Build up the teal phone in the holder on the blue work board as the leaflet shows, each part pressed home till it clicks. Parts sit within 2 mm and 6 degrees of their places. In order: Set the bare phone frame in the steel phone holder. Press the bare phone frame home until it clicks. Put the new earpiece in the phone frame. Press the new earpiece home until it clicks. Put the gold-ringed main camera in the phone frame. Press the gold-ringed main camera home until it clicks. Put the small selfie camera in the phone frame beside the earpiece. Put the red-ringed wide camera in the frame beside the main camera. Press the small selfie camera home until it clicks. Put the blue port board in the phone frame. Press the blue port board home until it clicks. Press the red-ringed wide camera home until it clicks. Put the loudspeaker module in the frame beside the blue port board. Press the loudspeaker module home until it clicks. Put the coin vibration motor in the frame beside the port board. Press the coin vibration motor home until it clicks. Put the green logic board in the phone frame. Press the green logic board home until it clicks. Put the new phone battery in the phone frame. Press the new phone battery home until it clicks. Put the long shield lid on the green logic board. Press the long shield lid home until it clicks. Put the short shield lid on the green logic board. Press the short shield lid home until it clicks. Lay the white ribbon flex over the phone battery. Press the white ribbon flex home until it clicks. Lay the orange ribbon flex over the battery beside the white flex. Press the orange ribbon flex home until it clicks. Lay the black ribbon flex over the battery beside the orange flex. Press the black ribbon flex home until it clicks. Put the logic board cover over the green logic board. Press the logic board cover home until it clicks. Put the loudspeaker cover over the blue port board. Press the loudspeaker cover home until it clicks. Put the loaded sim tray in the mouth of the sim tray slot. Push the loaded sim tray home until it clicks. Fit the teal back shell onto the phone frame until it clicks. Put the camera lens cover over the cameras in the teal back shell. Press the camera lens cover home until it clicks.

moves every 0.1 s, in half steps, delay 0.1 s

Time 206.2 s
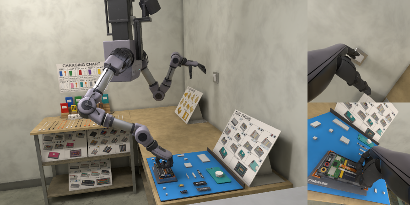C513 R508654536500600500600500498000t515540609i521551610m505543574r489540566l473537559e412572551 L583556723538591518408535516096t515512623i526395624m505394625r484394622l460398603e505591726

R500510515t501502499m500500497
R499512513i500498499m500500498l500501498
R500514506
R497514501i500499499
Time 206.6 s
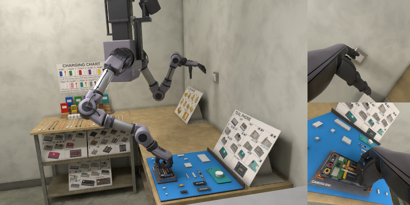C513 R508656539500600500600500498000t515540608i521550609m505544571r489540563l473538557e412575554 L583556723538591518408535516096t515512623i526395624m505394625r484394622l460398603e505591726

R497514501
R495518502
R495520502
R493520501
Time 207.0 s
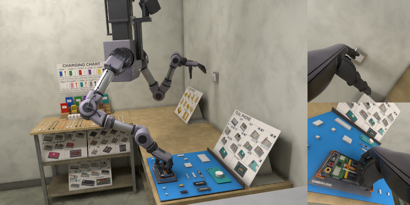C513 R508658539501600500600499498000t515539607i521550608m505544571r489540563l473538557e412576556 L583556723538591518408535516096t515512623i526395624m505394625r484394622l460398603e505591726

hold
hold
R492508503
R495498502t500502502l500500501
R504486502t500499501i500502501m500500501r500500501
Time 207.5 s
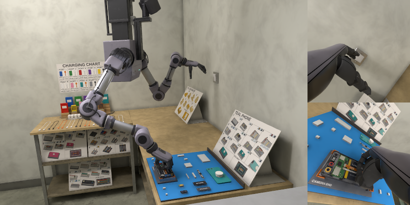C513 R508657539500600500600500498000t515540607i521550608m505544571r489540563l473538557e412575555 L583556723538591518408535516096t515512623i526395624m505394625r484394622l460398603e505591726

R518476499t500495501i500506501m500500503r500500502l500499502
R541472495t500493500i501509500m500500503r500500503l500499502
R561476494i501508500
R576482494500498500500m500500501l500500501
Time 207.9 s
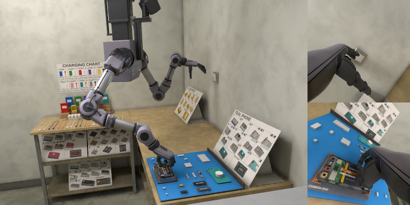C513 R514653538500600500600500498001t515535608i522557609m505543573r489540565l473537559e416577553 L583556723538591518408535516096t515512623i526395624m505394625r484394622l460398603e506591726

R589488493
R601494491499498502500
R605498491500496500500
R601506491
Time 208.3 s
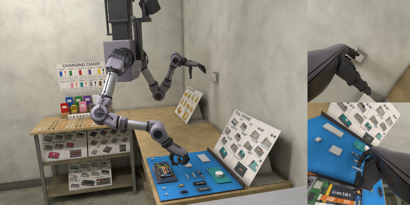C513 R533651536499600500600501499005t515533608i522560609m505543574r489540566l473538559e436587558 L583556723538591518408535516096t515512623i526395624m505394625r484394622l460398603e506591726

R591512489
R574518493
R553520496498498499500
R531520498
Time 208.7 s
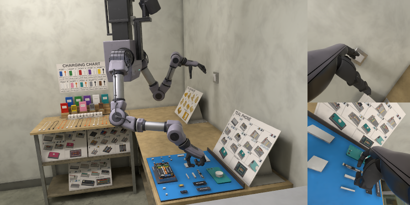C513 R551654534500600501600500501005t515533608i522560609m505543574r489540566l473538559e455592564 L583556723538591518408535516096t515512623i526395624m505394625r484394622l460398603e506591726

R516516498
R505510498
R500506500
hold
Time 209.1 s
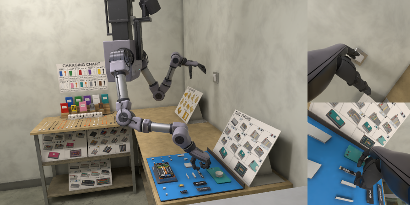C513 R555657534500600500600500502005t515533608i522561609m505543574r489540566l473538559e459592565 L583556723538591518408535516096t515512623i526395624m505394625r484394622l460398603e505591726

hold
hold
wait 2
R499512502
R500524506
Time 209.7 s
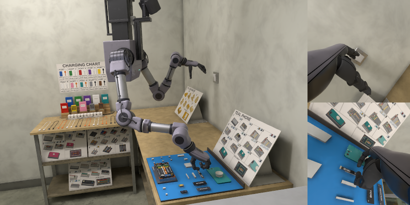C513 R554657534500600500600500502005t515533608i522561609m505543574r489540566l473538559e459592565 L583556723538591518408535516096t515512623i526395624m505394625r484394622l460398603e505591726

R500528506
R501522503
R500514500
R500508500
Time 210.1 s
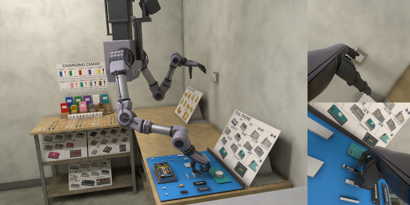C513 R554662535500600500600500502005t515533608i522561609m505543574r489540566l473538559e460593567 L583556723538591518408535516096t515512623i526395624m505394625r484394622l460398603e505591726

R500504500
hold
hold
Rt501502500i500499500
Rt501506500i500496500
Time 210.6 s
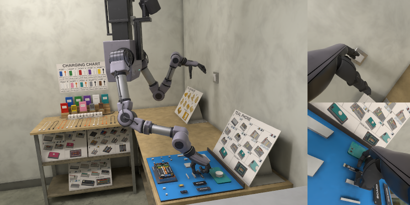C513 R554663535500600500600500502004t515533608i522560609m505543574r489540566l473538559e461593567 L583556723538591518408535516096t515512623i526395624m505394625r484394622l460398603e505591726

Rt500505500
Ri500495500
Rt500502500i500495500
Rt500502500i499495500
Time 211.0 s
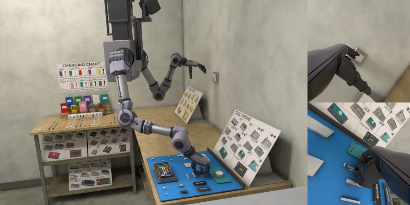C513 R554663535500600500600500502000t515537608i522556610m505543574r489540566l473538559e460593567 L583556723538591518408535516096t515512623i526395624m505394625r484394622l460398603e505591726

Rt501500499i500499499
Rt501501498i500499498m500500497r500500497l500500498
Rt501504498i500497498
R500494500m500500497r500500497l500500497
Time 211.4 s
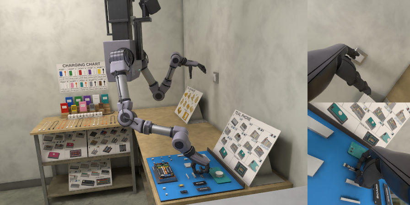C513 R554663535500600500600500502000t515537608i522555609m505544572r489540564l473538558e460593567 L583556723538591518408535516096t515512623i526395624m505394625r484394622l460398603e505591726

R497486501m500500497r500501498
R491474501r500501498l500501498
R482466501m500500498
R465462501
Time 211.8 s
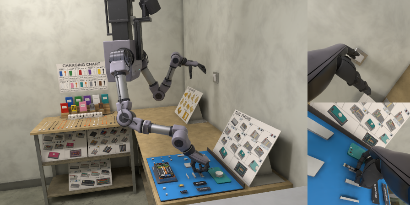C513 R553659535500600500600500501000t515537608i522555610m505544569r489541561l473538556e456592566 L583556723538591518408535516096t515512623i526395624m505394625r484394622l460398603e505591726

R449464503
R431468505
R417474507
R406484509
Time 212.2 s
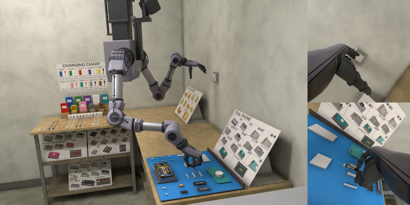C513 R541652536500600499600500501000t515537608i522555610m505544568r489541561l473539555e438589560 L583556723538591518408535516096t515512623i526395624m505394625r484394622l460398603e505591726

R404492509
R406500507
R416506505
R433512505
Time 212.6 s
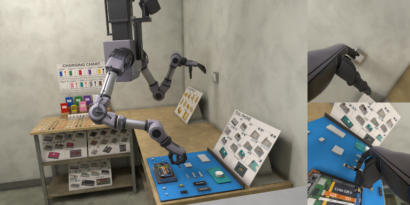C513 R521650538500600500600500501000t515537608i522555610m505544568r488541561l473539555e419578553 L583556723538591518408535516096t515512623i526395624m505394625r484394622l460398603e505591726

R451516504
R469516502
R485514500
R496510500
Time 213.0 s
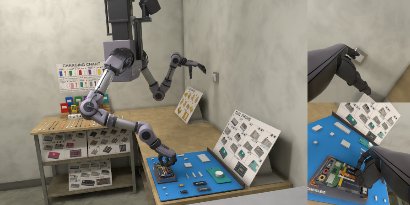C513 R512653539500600500600500502000t515537608i522555610m505544568r489541561l473539555e414575553 L583556723538591518408535516096t515512623i526395624m505394625r484394622l460398603e505591726

R500506500
R500502500
hold
hold
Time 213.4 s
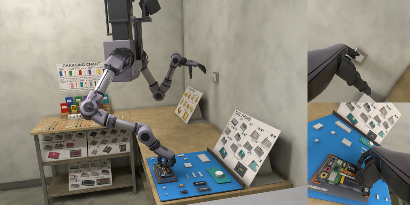C513 R511654539500600500600500502000t515537608i522555610m505544568r489541561l473539555e414575553 L583556723538591518408535516096t515512623i526395624m505394625r484394622l460398603e505591726

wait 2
R500506500
R500510500
R500512500
R500508500
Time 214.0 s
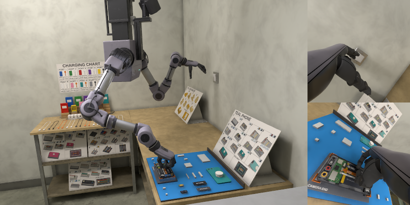C513 R511656539500600500600500502000t515537608i522555610m505544568r488541561l473539555e414576554 L583556723538591518408535516096t515512623i526395624m505394625r484394622l460398603e505591726

R500506500
Rt500502499i500497498
Rt500501500i500499500
Rt500499500i500501500
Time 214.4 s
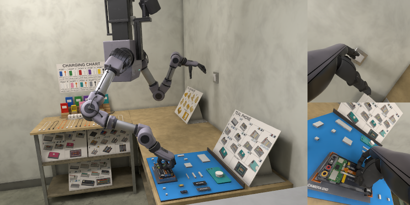C513 R511657539500600500600500502000t515537609i522555610m505544568r488541561l473539555e414577555 L583556723538591518408535516096t515512623i526395624m505394625r484394622l460398603e505591726

hold
Rt500498500i500502500
Rt500496500i500505500m500500503r500499502l500500502
Rm500500504r500499503l500499503
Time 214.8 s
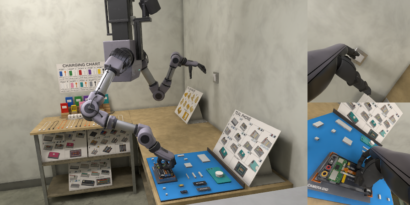C513 R511657539500600500600500502001t515535609i522557610m505543569r489541562l473538556e414577555 L583556723538591518408535516096t515512623i526395624m505394625r484394622l460398603e505591726

Rm500500504r500499503
Rr500500502
Rl500500501
Rm500500501r500500501
R500494500r500500501l500500501
R500488500t501502500i500498500m500500501r500500501
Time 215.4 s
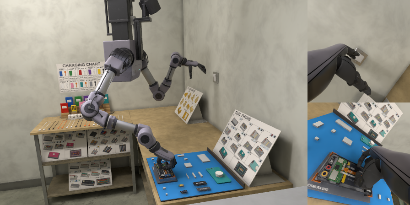C513 R511657539500600500600500502005t515532609i522560610m505543573r489540565l473538559e414577554 L583556723538591518408535516096t515512623i526395624m505394625r484394622l460398603e505591726

R499488493500504500500t500505500i499494500
R498490488500508500500t500505500
R499494491t500504500i500494500
R500498496t500503500i499494499
